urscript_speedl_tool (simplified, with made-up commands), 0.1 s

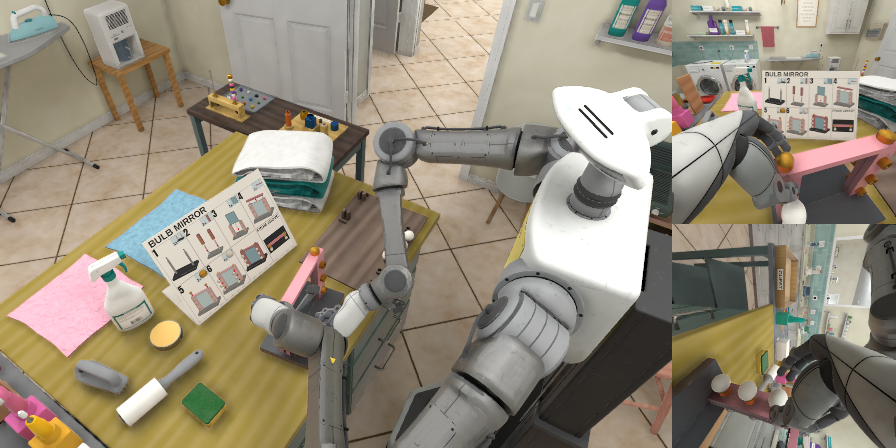R -56 935 551, -75 58 32, -39 -1 -92, 44, tips 14 21 134, 26 80 135, 7 82 135, -11 44 65. L -136 907 582, 20 84 51, 93 0 -36, 45, tips 14 -20 133, 26 -81 135, 6 -81 135, -11 -45 64. Base. Camera 1120, 0 72 69, 100 1 0

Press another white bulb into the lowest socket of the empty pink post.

right: speedl(in_tool([0.051, -0.136, -0.070, 0.07, 0.35, 0.40]), a=5)
right: rq_move(127)
right: set_thumb([0.000, 0.000, 0.000])
right: set_index([0.000, 0.000, 0.000])
right: set_middle([0.000, 0.000, 0.000])
right: set_ring([0.000, 0.003, 0.013])
left: speedl(in_tool([0.127, 0.002, -0.016, 0.00, 0.00, 0.00]), a=5)
left: rq_move(131)
left: set_thumb([0.000, 0.000, 0.000])
left: set_index([0.000, 0.000, 0.000])
left: set_middle([0.000, 0.000, 0.000])
left: set_ring([0.000, 0.004, 0.016])
set_base([0.000, 0.000, 0.00])
